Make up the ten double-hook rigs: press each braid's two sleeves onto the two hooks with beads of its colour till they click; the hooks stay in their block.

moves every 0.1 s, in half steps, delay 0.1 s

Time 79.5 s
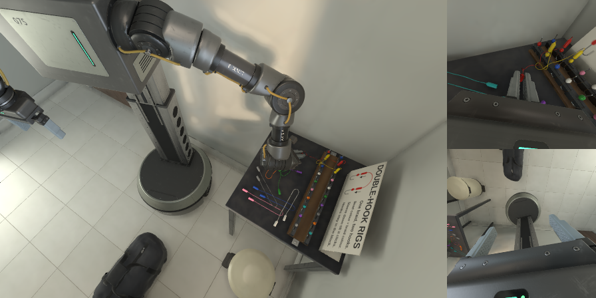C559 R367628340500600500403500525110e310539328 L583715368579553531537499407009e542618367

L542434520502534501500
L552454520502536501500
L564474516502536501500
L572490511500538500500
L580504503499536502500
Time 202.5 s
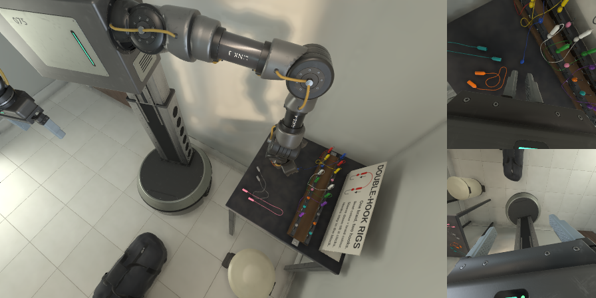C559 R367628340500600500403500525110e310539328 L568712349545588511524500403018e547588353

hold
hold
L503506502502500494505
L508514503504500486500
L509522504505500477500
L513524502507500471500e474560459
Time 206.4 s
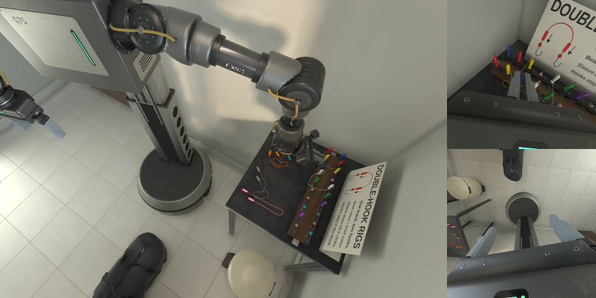C559 R367627340500600500403500525110e310539328 L599703354584553489486500401008e545597351

L509504497
hold
hold
hold
hold
hold
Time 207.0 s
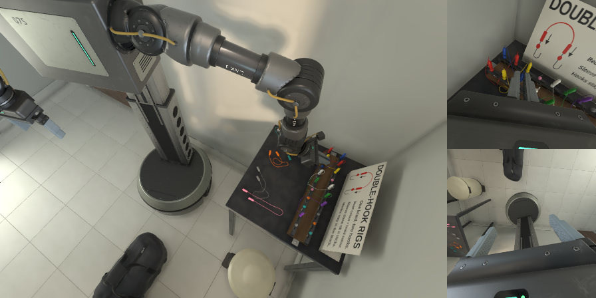C559 R367628340500600500403500525110e310539328 L603704353584553487484500401008e545599352

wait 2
L500504500
L500510500
L500512500
L500512500
L500512500
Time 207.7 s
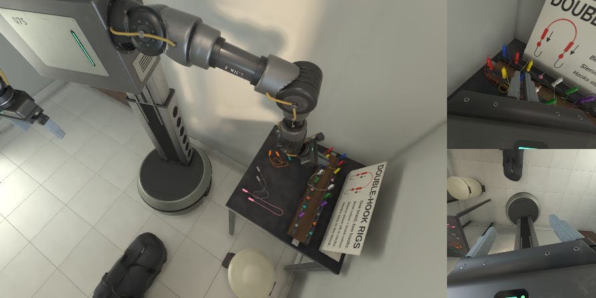C559 R367628340500600500403500525110e310539328 L603706352583553487484500401008e544600352

L499512502
L500512500
L500512500
L498514499
L498516499
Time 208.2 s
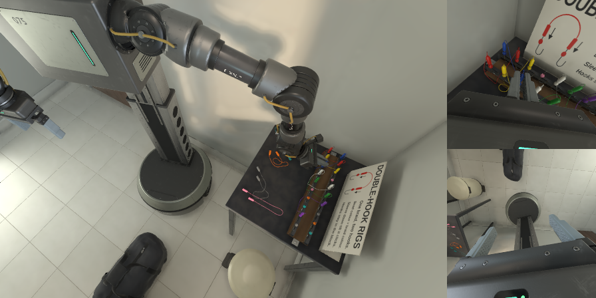C559 R367628340500600500403500525110e310539328 L603709353584553487484500401008e543604351

L498518499
L498520499
L498522499
L498520499
L497520498
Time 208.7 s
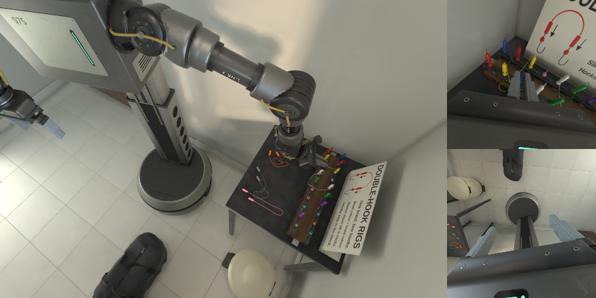C559 R367628340500600500403500525110e310539328 L603711353584552487484500401008e542607351

hold
L496514495
L496510495
L496504495
L496500495
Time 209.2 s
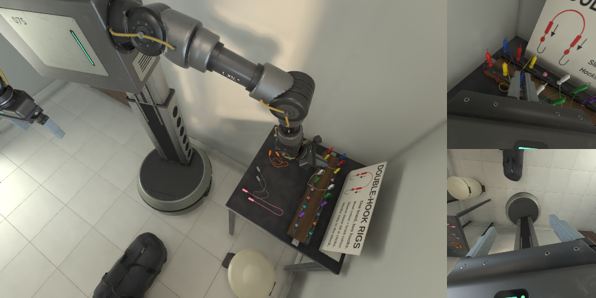C559 R367628340500600500403500525110e310539328 L603711353584552487484500401008e542607351

hold
hold
hold
L500500500500500500500
hold
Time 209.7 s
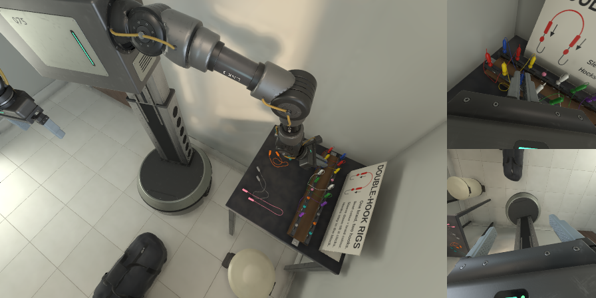C559 R367628340500600500403500525110e310539328 L603711353584553487484500401008e543606351

hold
hold
L500500500
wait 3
L500500500500500500510
hold
hold
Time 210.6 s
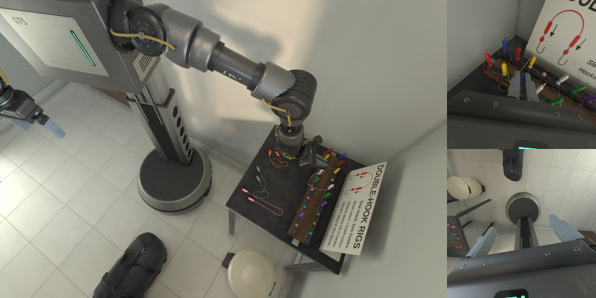C559 R367628340500600500403500525110e310539328 L603711353584553487484500401008e543606351

hold
hold
L492498502501504506500
L482494502502508511500
L475488505502512518500
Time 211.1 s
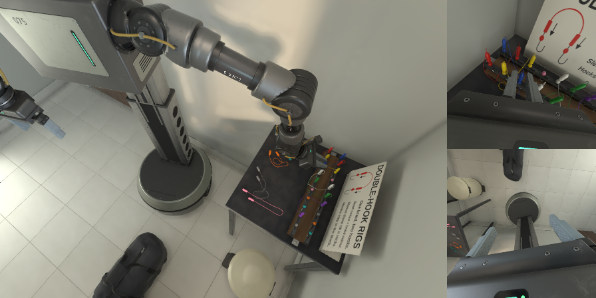C559 R367628340500600500403500525110e310539328 L602711353583554486483500401018e543605351

L470484506505518525500
L470480506507522529500
L467478507508524532500
L466478508510526533500
L463478512511526531500
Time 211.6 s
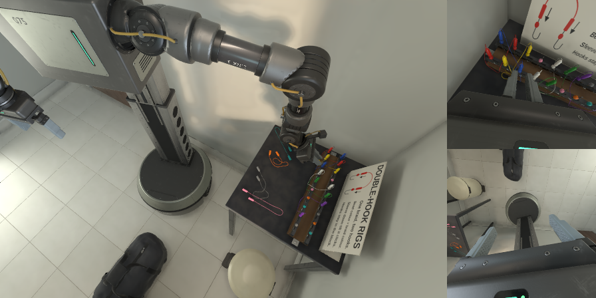C559 R367628340500600500403500525110e310539328 L595707354566571478468500405018e547593355

L462482511513526530500
L461482512513526530500
L460484514515526532500
Re500500500 L457484517516526530500e502458508
L458486520517526528500
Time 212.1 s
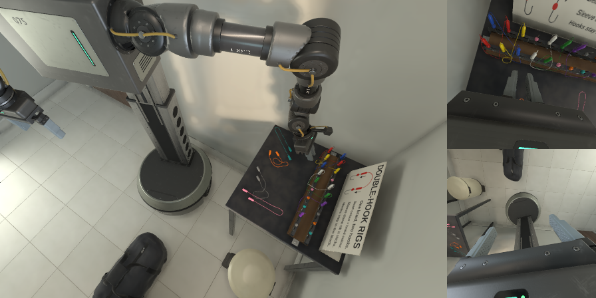C559 R367628340500600500403500525110e310539328 L586702357541588476449500414018e549580361

L458490520518526527500
L456494519520524528500
L456496523521524526500
L457498525522524524500
L456502526522524524500
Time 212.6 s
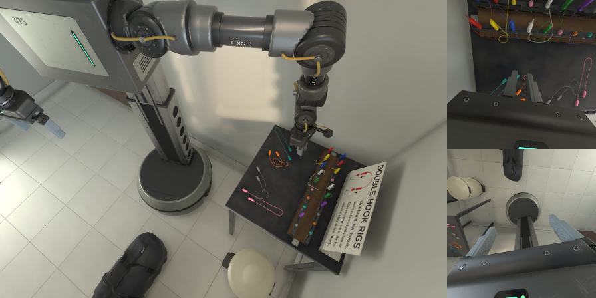C559 R367628340500600500403500525110e310539328 L575700362517597485432500427018e550573362

L457504525523524523500
L456508526526524522500
L459510526527524520500
L460514524527524520500
L464516522527526518500
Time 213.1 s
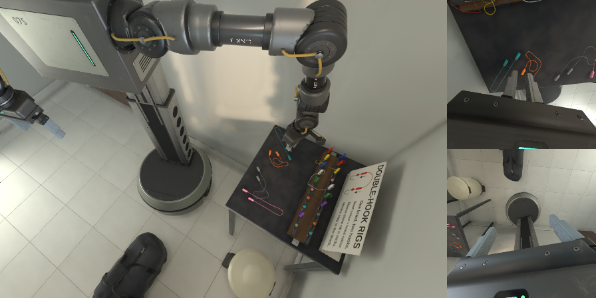C559 R367628340500600500403500525110e310539328 L565702369498600504419500442018e549571361

L468518520529526517500
L475518517528524516500
L480518513527520513500
L484518509521516509500
L488518507513510506500
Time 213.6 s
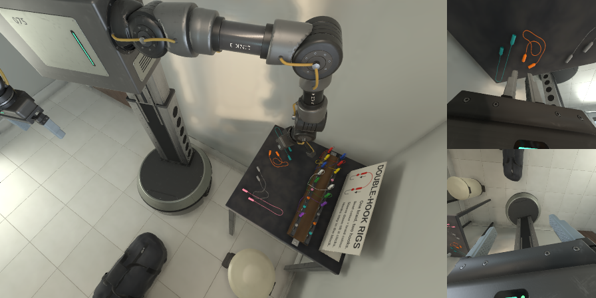C559 R367628340500600500403500525110e310539328 L559706373488595528409500459018e549578358

L494514506508506503500
hold
hold
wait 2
L500514500
L500530500498500499500
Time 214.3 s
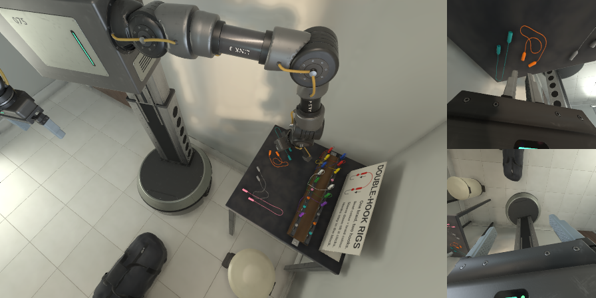C559 R367628340500600500403500525110e310539328 L557709373487594533407500462018e549582357

L499548502
L501552503498498499500
L499554502
L499548502
L498540499498500499500
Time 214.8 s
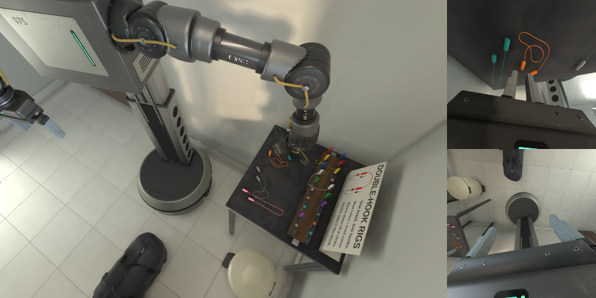C559 R367628340500600500403500525110e310539328 L558719374487594532408500462018e547592356

L500532500
L500520500
L500512500
hold
hold
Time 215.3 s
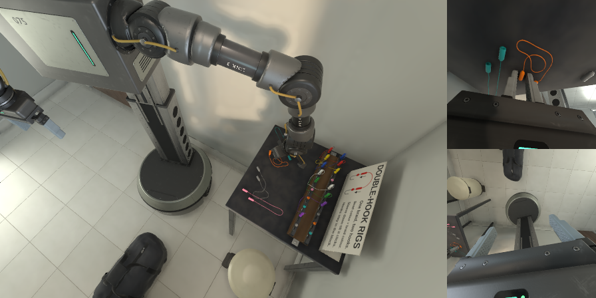C559 R367628340500600500403500525110e310539328 L557726374487594531408500461018e546599355

hold
hold
L500502500500500500488
hold
hold
hold
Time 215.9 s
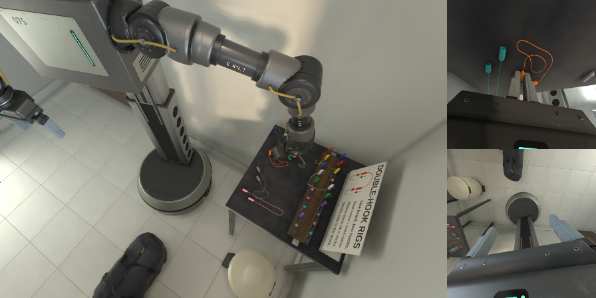C559 R367628340500600500403500525110e310539328 L557726374487594531408500461008e546599355

hold
L500502500500500500497
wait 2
L500492500498500499500
L501474498496498499500
L503458495491496496500
L502452489479492491500
L499452483471488486500
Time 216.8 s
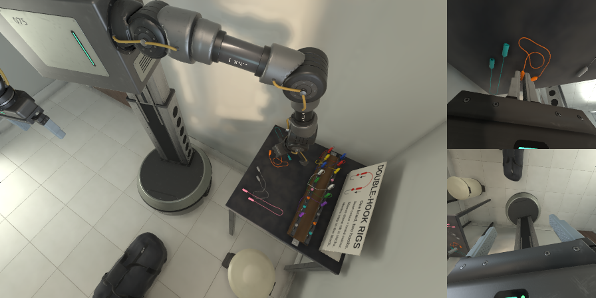C559 R367628340500600500403500525110e310539328 L558721373488596527408500460008e547594356

L503452478468486483500
L504456469466484482500
L507460464466484482500
L508464459464484481500
L510468456466486480500
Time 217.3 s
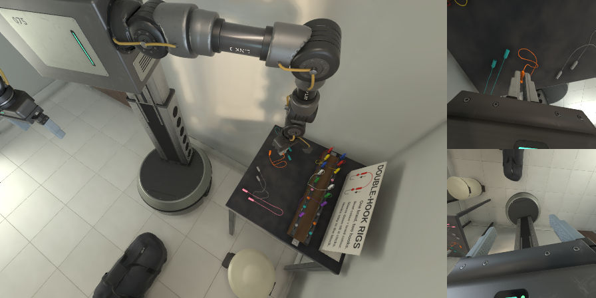C559 R367628340500600500403500525110e310539328 L559710366501600500414501449008e549579358

L510470452466486480500
L510474449468484479500
L511478447469484477500
L513482444468484476500
L517486442469486475500
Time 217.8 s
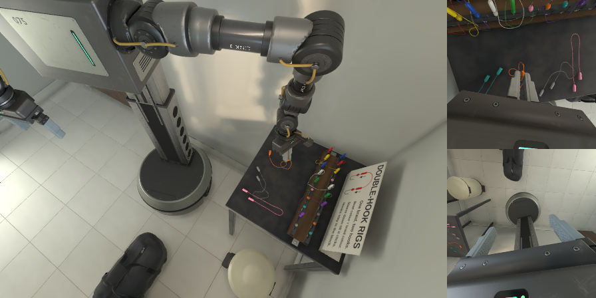C559 R367628340500600500403500525110e310539328 L561704354520594474421500438008e549576359

L517488442471486476500
L518490440472486474500
L521494439470484473500
L523498441471484471500
L523500443474484471500
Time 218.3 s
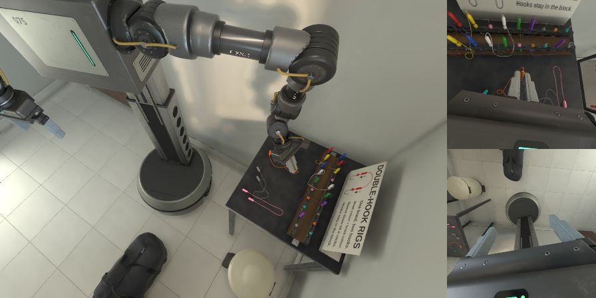C559 R367628340500600500403500525110e310539328 L566701340543579457430500429008e549582358

L525500444474484471500
L526502446474486471500
L529506449475486469500
L530508451476484467500e477582485
L530510455478484468500
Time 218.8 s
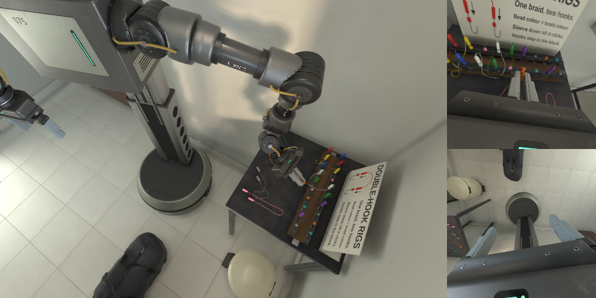C559 R367628340500600500403500525110e310539328 L573702327566555449439500421008e547598357

L529510459479486470500
L528512468485490476500
L528512476491494484500
L524508482496496492500
L513504492
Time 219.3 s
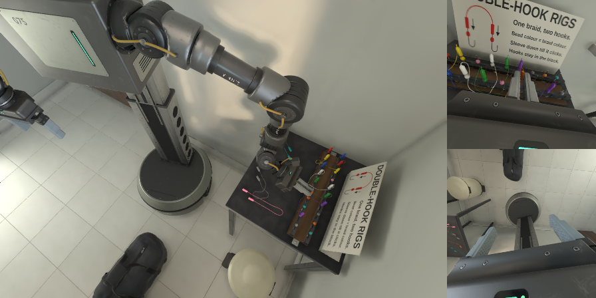C559 R367628340500600500403500525110e310539328 L580705318579535450447500415008e541613354

hold
hold
hold
hold
hold
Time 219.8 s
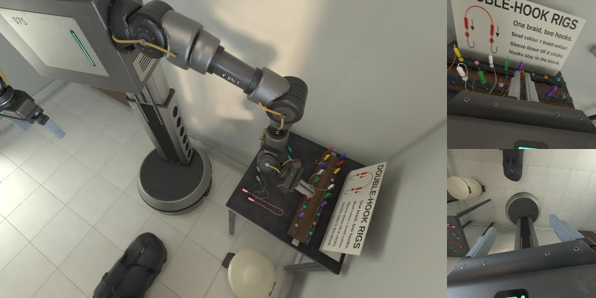C559 R367628340500600500403500525110e310539328 L580705318580534450447500415008e541614354

hold
hold
hold
hold
L500500500
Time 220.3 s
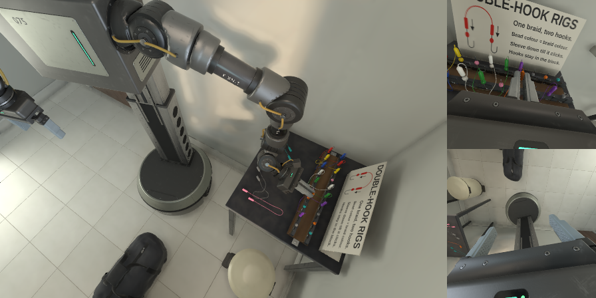C559 R367628340500600500403500525110e310539328 L581705318580534450447500415008e541614354

L500506500
L499510502
L497512501
L497512501
L498512499
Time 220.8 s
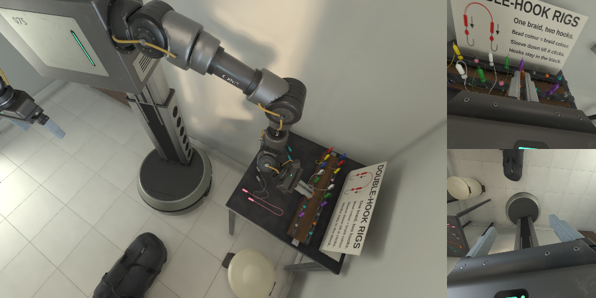C559 R367628340500600500403500525110e310539328 L580707318580534450447500415008e540616355

L500512500
L500512500
L499514502
L499516502
L500516500
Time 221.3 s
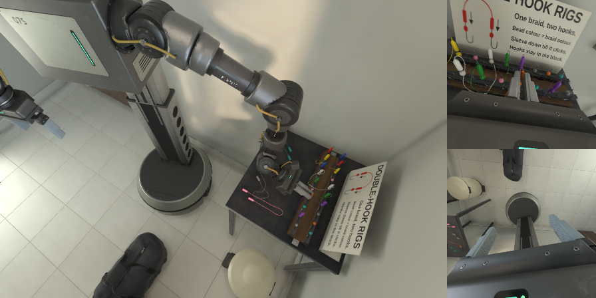C559 R367627340500600500403500525110e310539328 L580710318580533450447500415008e539618355

L498518499
L498522499
L498520499
L497518501
L496518499
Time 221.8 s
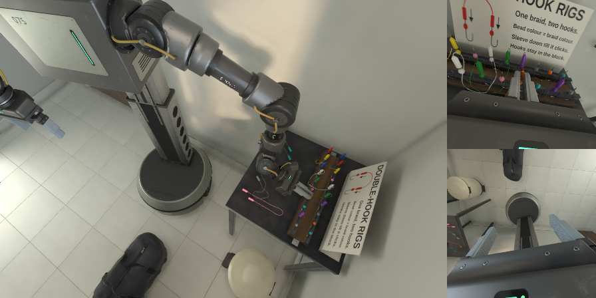C559 R367628340500600500403500525110e310539328 L581711318581532450448500415008e538621355

L497514498
L497508498
L497504498
L497500498
L497498498
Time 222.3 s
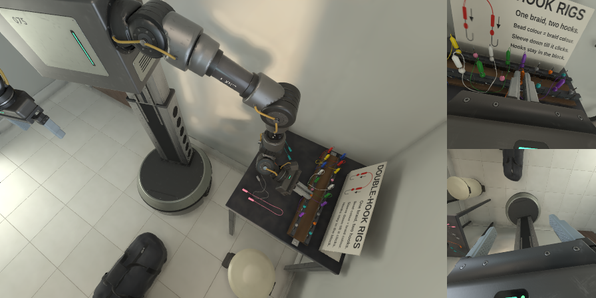C559 R367628340500600500403500525110e310539328 L581711318581533451448500415008e538621355

hold
hold
hold
L500502500501500503510
hold
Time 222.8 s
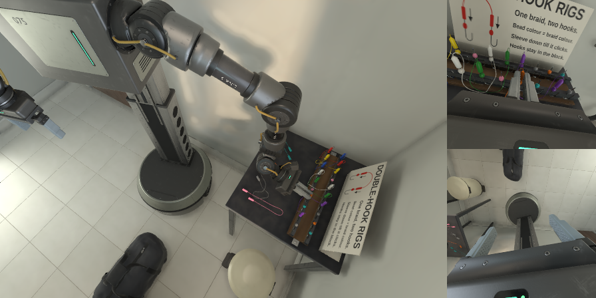C559 R367627340500600500403500525110e310539328 L580711318580534450447500415008e538620355

hold
hold
L496496502502504501500
L488492507504508505500
L482488509508512513500
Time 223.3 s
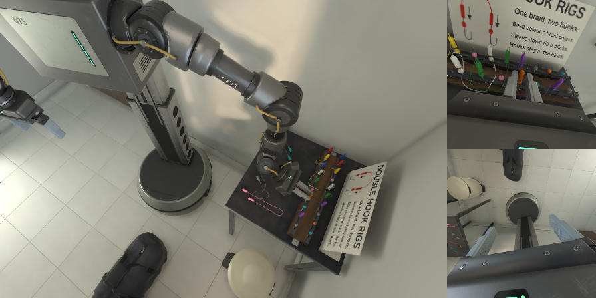C559 R367628340500600500403500525110e310539328 L580711318579535450446500416018e539619355

L480486513512518518500
L479484517516522523500
L477484521519526525500
L476480522522526524500
L475480524522526524500
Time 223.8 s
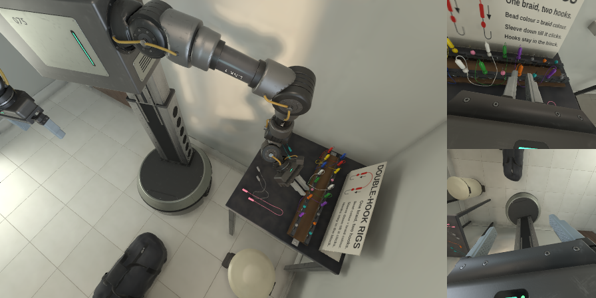C559 R367628340500600500403500525110e310539328 L575708322563554444433500426018e544607356

L475482527523526523500
L476484529523528523500
L475484531524528521500
L475486534527526520500
L475486538528526519500
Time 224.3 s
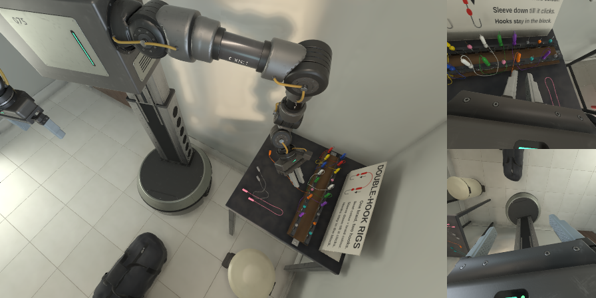C559 R367628340500600500403500525110e310539328 L569703328539574445419500442018e548591358

L475488541529526517500
L475490546529528517500
L475492548531526515500
L476492551529526514500
L475494553530526513500
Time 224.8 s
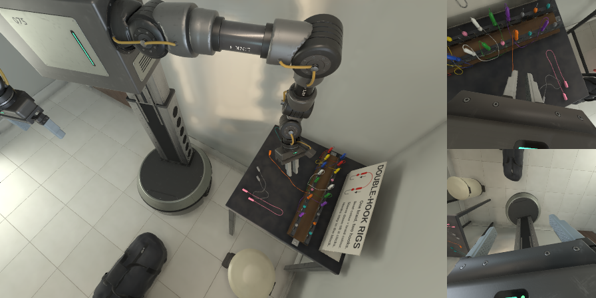C559 R367628340500600500403500525110e310539328 L563701339517590459408500461018e549577359

L475498556531526511500
L474500557532526509500
L476502558533526508500
L476504558532526507500
L477506557533526505500
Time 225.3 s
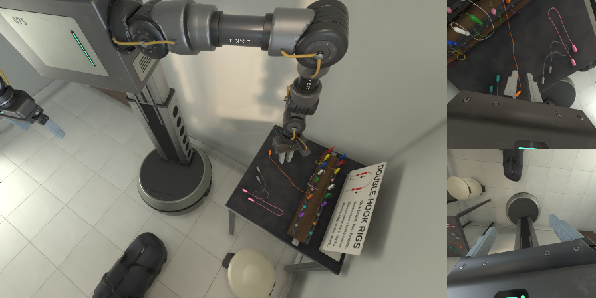C559 R367628340500600500403500525110e310539328 L557701353503598482402500482018e549570359

L479508558533526505500
L480508556534526503500
L481512554533526500500
L481514550533526498500
L484516547533528498500
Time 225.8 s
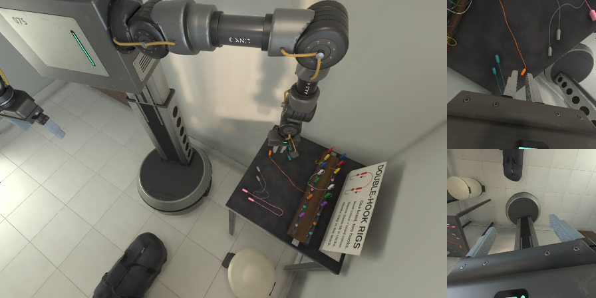C559 R367628340500600500403500525110e310539328 L552703366500600509400500504018e549570358

L486516539531526497500
L489516531529524495500
L491516525525520495500
L493518517519514496500
L497514512
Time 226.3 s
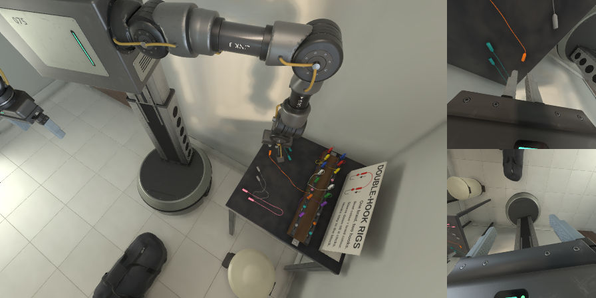C559 R367628340500600500403500525110e310539328 L549707374507595531403499523018e549577356

hold
L501502503
hold
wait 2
L500514500
L500530500
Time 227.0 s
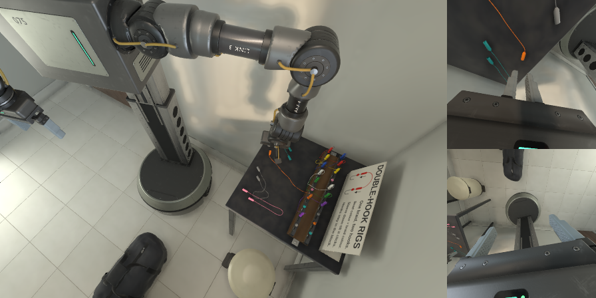C559 R367628340500600500403500525110e310539328 L549709375508594534403499525018e548581356

L500546500
L500552500
L498554499
L498548499499500497500
L498540499
